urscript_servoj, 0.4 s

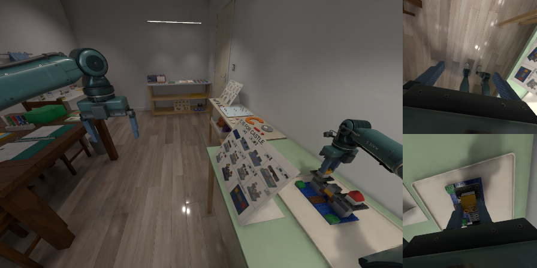R joints 58 68 -47 50 -107 92 -19, 438 -641 133, 0 0 -100, -6 -100 0, 31. L joints 108 31 -90 74 103 -103 44, 533 184 345, 0 0 -100, 0 -100 0, 110. Torso joints 398. Base. Camera 118 -17 570, 85 -16 -51, -19 -98 0
servoj([1.0120, 1.1855, -0.8248, 0.8805, -1.8630, 1.6100, -0.3310]) # right
rq_move(184) # right
servoj([1.8904, 0.5458, -1.5695, 1.2926, 1.7917, -1.8047, 0.7733]) # left
rq_move(0) # left
set_torso([0.398])
set_base([0.000, 0.000, 0.0000])

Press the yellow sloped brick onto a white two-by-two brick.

servoj([1.0074, 1.1606, -0.8334, 0.8368, -1.8699, 1.5931, -0.3503]) # right
rq_move(254) # right
servoj([1.8902, 0.5384, -1.5705, 1.2845, 1.7912, -1.8060, 0.7722]) # left
set_base([0.000, 0.000, -0.0001])
